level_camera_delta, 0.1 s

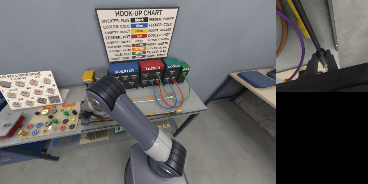R -394 671 293, -41 91 -8, 17 0 -99, 23. Base. Head -8 48. Camera 718, 0 74 67, 100 0 0

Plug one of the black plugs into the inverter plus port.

R516468515500512500477 B500500500
